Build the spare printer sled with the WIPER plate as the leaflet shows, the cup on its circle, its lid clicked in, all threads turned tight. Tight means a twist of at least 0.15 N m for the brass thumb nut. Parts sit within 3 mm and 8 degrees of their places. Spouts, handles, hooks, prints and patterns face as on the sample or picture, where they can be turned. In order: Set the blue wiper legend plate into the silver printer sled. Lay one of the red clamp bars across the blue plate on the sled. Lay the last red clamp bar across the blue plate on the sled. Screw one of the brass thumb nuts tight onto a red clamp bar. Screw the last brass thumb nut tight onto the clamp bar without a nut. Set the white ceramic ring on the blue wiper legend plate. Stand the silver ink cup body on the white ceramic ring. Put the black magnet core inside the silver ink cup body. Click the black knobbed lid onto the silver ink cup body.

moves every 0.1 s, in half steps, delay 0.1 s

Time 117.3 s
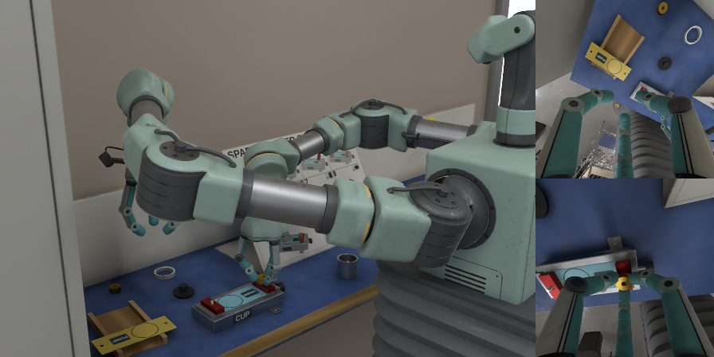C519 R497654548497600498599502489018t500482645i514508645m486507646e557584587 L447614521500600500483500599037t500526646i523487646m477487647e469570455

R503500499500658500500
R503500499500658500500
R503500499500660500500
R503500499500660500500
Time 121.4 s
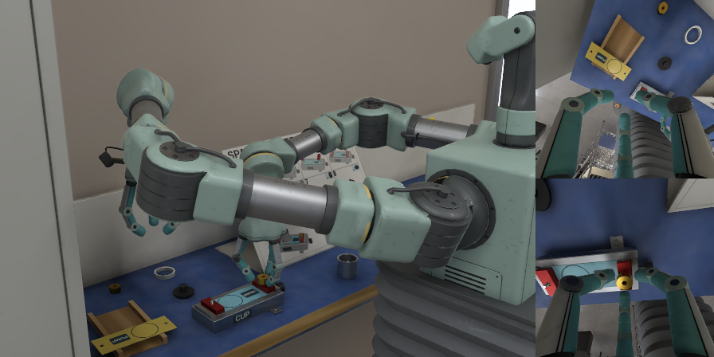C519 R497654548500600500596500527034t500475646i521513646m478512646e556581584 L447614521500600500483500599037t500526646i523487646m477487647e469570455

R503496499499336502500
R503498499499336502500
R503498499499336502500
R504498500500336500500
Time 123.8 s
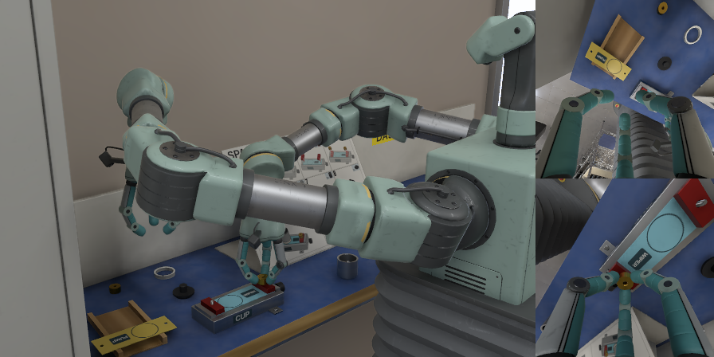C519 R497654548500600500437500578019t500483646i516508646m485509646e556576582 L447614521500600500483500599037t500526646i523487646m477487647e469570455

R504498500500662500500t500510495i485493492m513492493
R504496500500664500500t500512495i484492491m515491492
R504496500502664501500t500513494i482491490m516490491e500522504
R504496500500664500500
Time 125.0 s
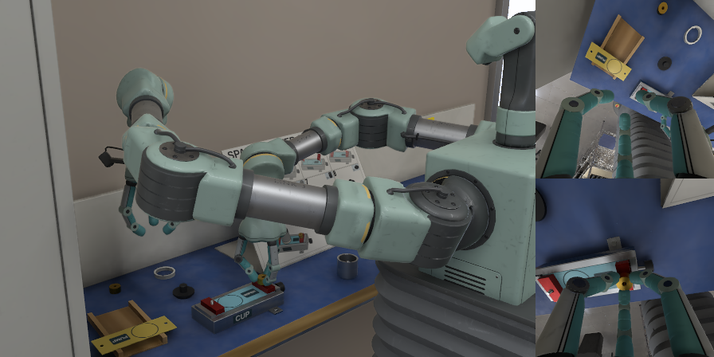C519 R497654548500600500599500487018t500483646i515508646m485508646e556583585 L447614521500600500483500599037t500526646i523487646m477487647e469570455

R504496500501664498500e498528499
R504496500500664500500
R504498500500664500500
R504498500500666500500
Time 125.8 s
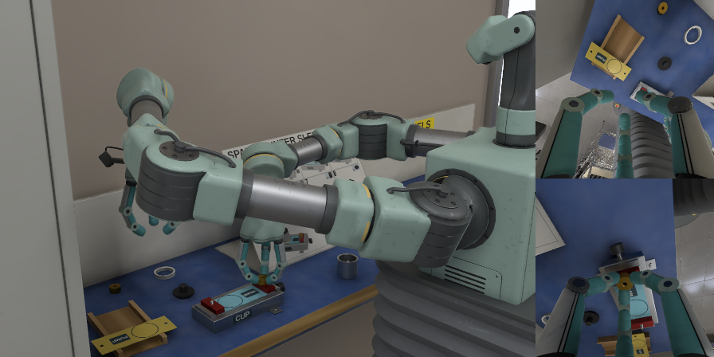C519 R497654548500600500467500406018t500484646i514508646m485508646e557591586 L447614521500600500483500599037t500526646i523487646m477487647e469570455

R504496500500656500500
R504498500500618500500
R504496500500572500500
R504496500500534500500t500510495i485493492m514492492
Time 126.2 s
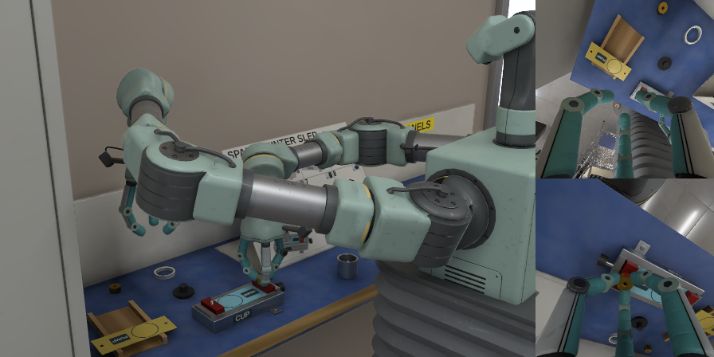C519 R497654548500600500417500444018t500484645i514508646m485508646e557594586 L447614521500600500483500599037t500526646i523487646m477487647e469570455

Rt500507497i488495494m512494494
Rt500509495i486493492m514493492
Rt500508497i487494494m512494494
hold
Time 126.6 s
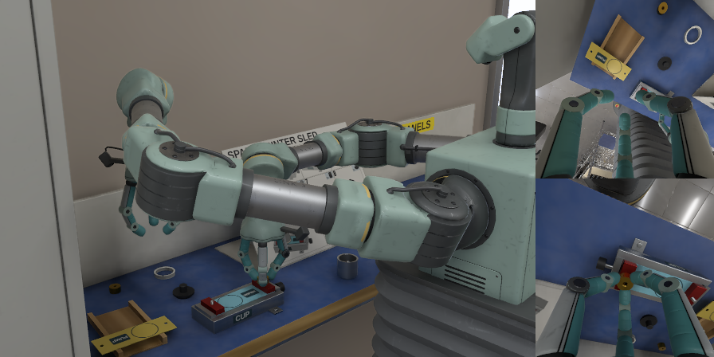C519 R497654548500600500412500452019t500483646i515509647m484510646e557595586 L447614521500600500483500599037t500526646i523487646m477487647e469570455

Rt500506497i490496495m509495495
Rt500502499i496498499m503498499
Rt500499500i501500500m499500500
Rt500498500i502501500m498501500
Rt500497500i503501500m498501500
Rt500496500i503502500m497502500
R502498501t500495500i504502500m496502500
Rt500496500
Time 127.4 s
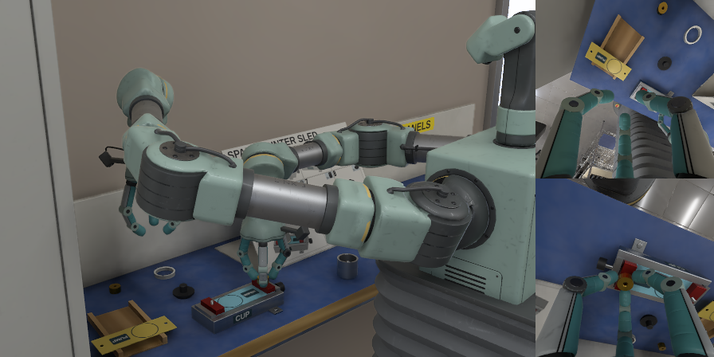C519 R497654548500600500412500452027t500479646i518511647m481511646e557595586 L447614521500600500483500599037t500526646i523487646m477487647e469570455

hold
Rt500498500
R503498499500492500500t500499501
R503496499500456500500i501500500e496500494
R503496499500414500500
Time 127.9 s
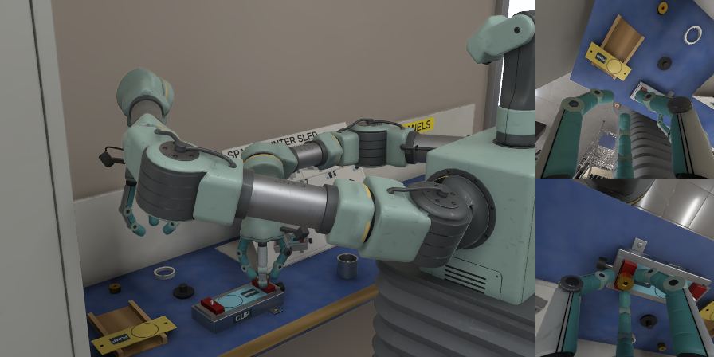C519 R497654548500600500413500451033t500476646i521512647m479513646e557595585 L447614521500600500483500599037t500526646i523487646m477487647e469570455

R503494499500376500500
R503494499500356500500
R503494499500348500500
R503494499500346500500
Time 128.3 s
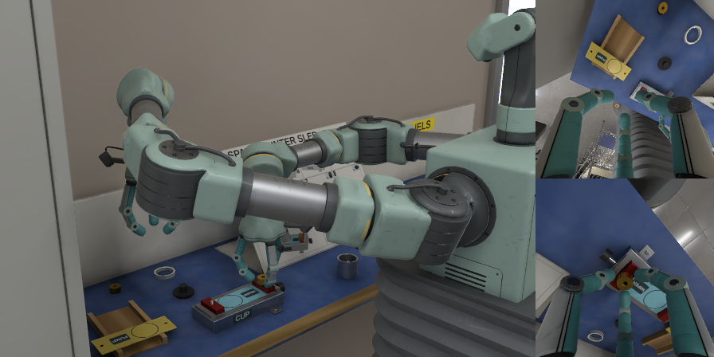C519 R497654548500600500446500416033t500475647i521512647m479513646e557592585 L447614521500600500483500599037t500526646i523487646m477487647e469569455

R504496500500346500500
R504496500500346500500
R504498500500344500500
R504498500500344500500
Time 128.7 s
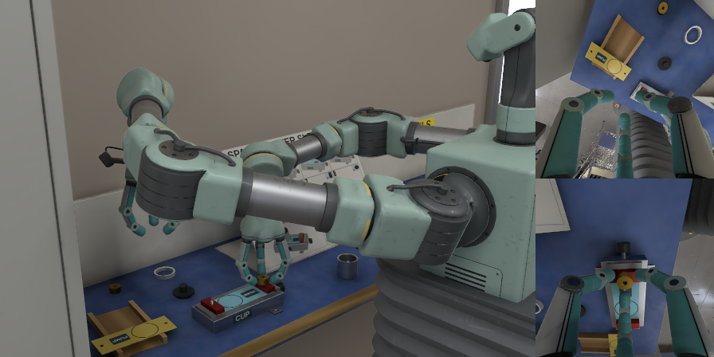C519 R497654548500600500521500402033t500475647i521512647m479513646e556588585 L447614521500600500483500599037t500526646i523487646m477487647e469569455

R503498499498344499500
R503496499498344499500
R503496499500344500500e497488492
R504496500499344502500
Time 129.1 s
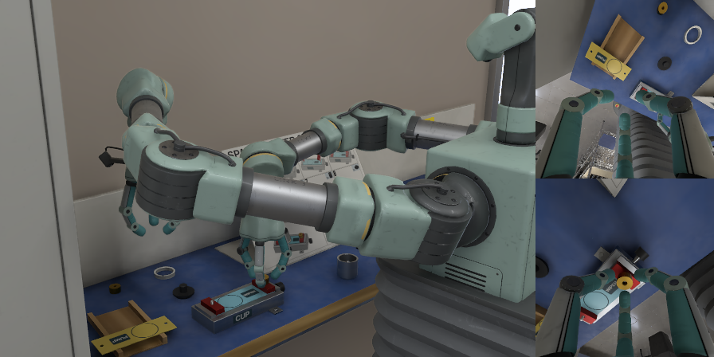C519 R497654548501600500589499455033t500475647i521512647m479513646e556583584 L447614521500600500483500599037t500526646i523487646m477487647e469569455

R504498500499344502500
R504498500500346500500
R504496502500346500500
R503496499500344500500
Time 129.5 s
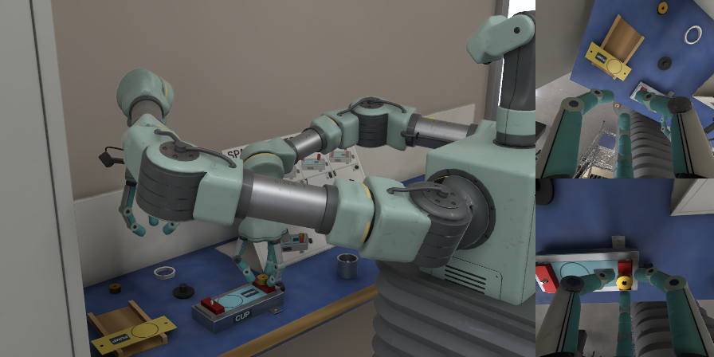C519 R497654548500600500598500522033t500475647i522512647m479513646e556582584 L447614521500600500483500599037t500526646i523487646m477487647e469570455

R502496501500344500500
R503496499499344502500
R504498502499344502500
R504498500500344500500
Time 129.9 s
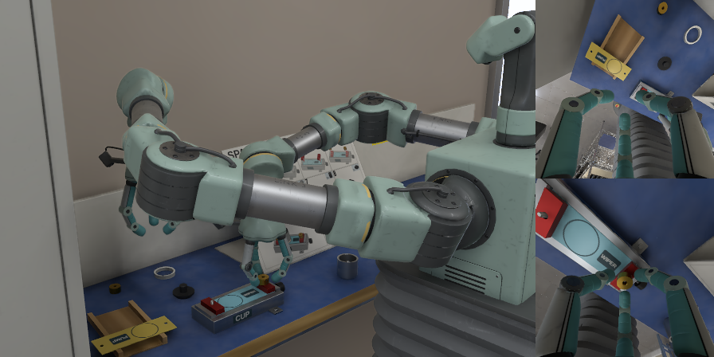C519 R497654548500600500553500585033t500475647i522512647m479513646e556579583 L447614521500600500483500599037t500526646i523487646m477487647e469570455

R504498500500344500500
R503498499500344500500
R503498499500346500500
R503498499500346500500
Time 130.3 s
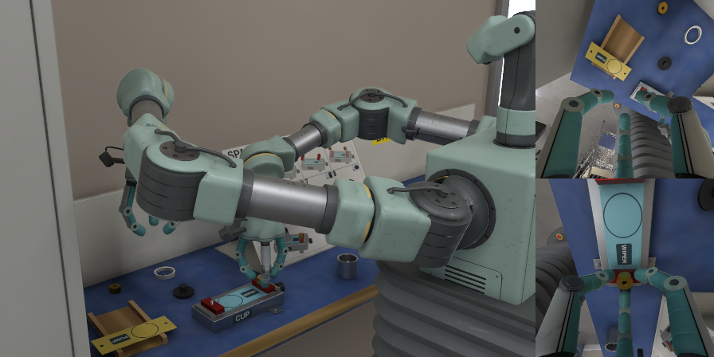C519 R497654548500600500477500597033t500475647i522512647m479513646e556577582 L447614521500600500483500599037t500526646i523487646m477487647e469570455

R504500500500344500500
R504500500500352500500
R504500500500388500500
R503498499500432500500
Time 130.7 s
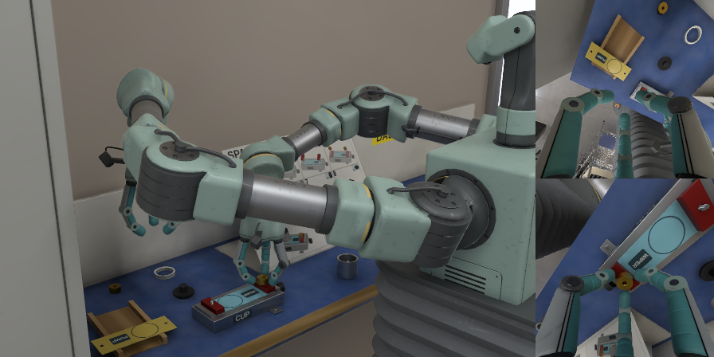C519 R497654548500600500415500553033t500475647i522512647m479513646e556575582 L447614521500600500483500599037t500526646i523487646m477487647e469570455

R503498499500468500500
hold
hold
hold
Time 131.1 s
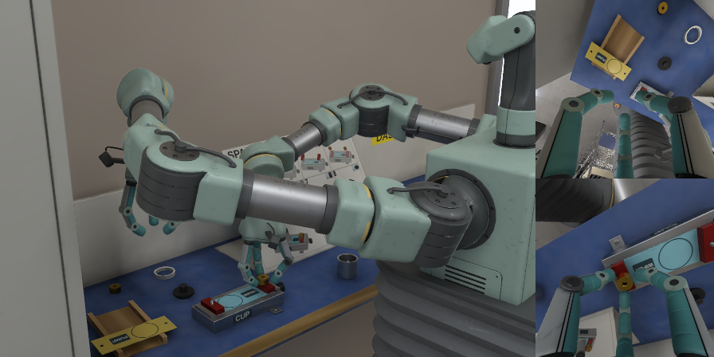C519 R497654548500600500403500526033t500475647i522512647m479513646e556575581 L447614521500600500483500599037t500526646i523487646m477487647e469570455

hold
Rt500505500i496498500m503498500
Rt500506500m504498500
R504496500t500506500i496498500m504498500
Rt500505500i495498500m504498500
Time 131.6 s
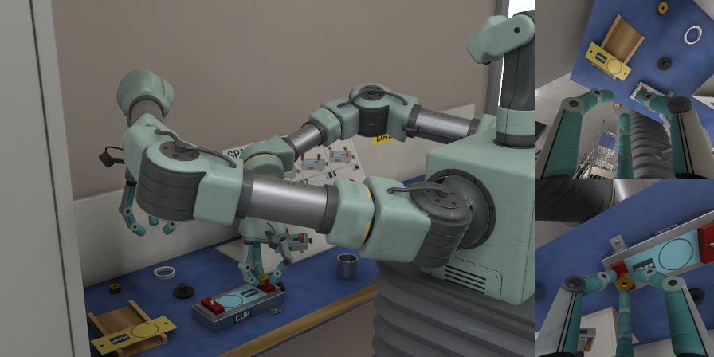C519 R497654548500600500403500525028t500479647i519511647m481511646e556575581 L447614521500600500483500599037t500526646i523487646m477487647e469570455

Ri496498500m504498500
Rt500501499i496498500m504497500
Rt500506497i494496497m506496497
Rt500512494i487492492m512493493
